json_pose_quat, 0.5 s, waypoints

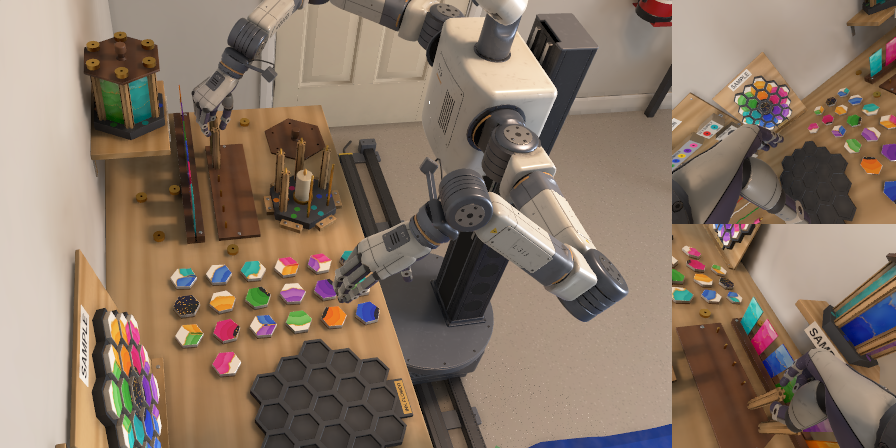R 632 -106 134, 0 0 -100, 86 51 0, 13, tips 15 27 124, 16 68 125, 6 43 74, -10 40 66, -21 39 59. L 429 499 308, 0 0 -100, -100 0 0, 96, tips 15 12 123, 21 -106 124, 4 -106 125, -13 -107 122, -28 -104 102. Base. Camera 732 1134 1197, -22 -64 -74, -97 21 11
{"right": {"position": [0.632, -0.106, 0.134], "rotation": [0.001, 0.497, 0.868, -0.002], "gripper": 0.013, "thumb": [0.015, 0.027, 0.124], "index": [0.016, 0.068, 0.125], "middle": [0.006, 0.043, 0.074], "ring": [-0.010, 0.040, 0.066], "little": [-0.021, 0.039, 0.059]}, "left": {"position": [0.429, 0.499, 0.308], "rotation": [0.000, 0.707, -0.707, 0.000], "gripper": 0.096, "thumb": [0.015, 0.012, 0.123], "index": [0.021, -0.106, 0.124], "middle": [0.004, -0.106, 0.125], "ring": [-0.013, -0.107, 0.122], "little": [-0.028, -0.104, 0.102]}, "base": [0.000, 0.000, 0.000]}

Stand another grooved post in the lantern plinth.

{"right": {"position": [0.632, -0.106, 0.123], "gripper": 0.006, "thumb": [0.015, 0.032, 0.124], "index": [0.016, 0.064, 0.124], "ring": [-0.010, 0.041, 0.066]}}
